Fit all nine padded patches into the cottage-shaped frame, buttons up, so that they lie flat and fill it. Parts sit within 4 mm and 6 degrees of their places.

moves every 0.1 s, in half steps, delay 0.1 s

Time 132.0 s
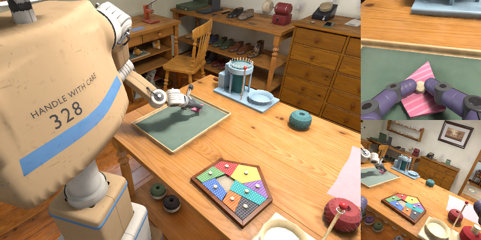C535 R491597287543507590588472461126t500426646i500574647e410583245 L517672522547560565582500442008t500512646i500487646e435603488

L505450487500510500500t500497499i500504499
L512452466500524500500e487468530
L520466447500538500500e490464531
L526480429500548500500t500496498i500506497e493466531
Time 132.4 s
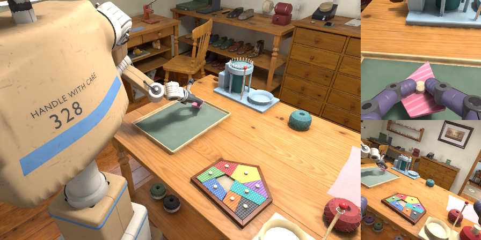C535 R491597287543507590588472461126t500426646i500574647e410583245 L519663518552560561577500436009t500513646i500487647e432598493

L529492420500552498500t500495498i500507497e501472526
L532498414500554498500i500508497e511474523
L532500410500556500500t500494498i500509497
L529500406498556500500
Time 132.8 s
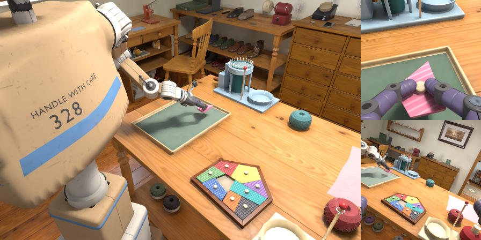C535 R491597287543507590588472461126t500426646i500574647e410583245 L526661501570559540549500413009t500513646i500487646e433592498

L529498404498556500500
L527498400498556500500
L526498396498556500500e544486517
L522498393498556500500e550490514
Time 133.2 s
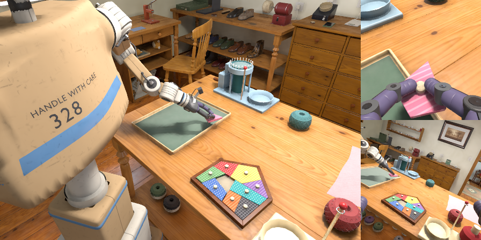C535 R491597287543507590588472461126t500426646i500574647e410583245 L533661480580560509511500401008t500512646i500487646e438589502

L521498389500558500500e551494508
L518498391500556500500e553498502
L514498390498558500500e554502498
L508498390498558500500e556506496
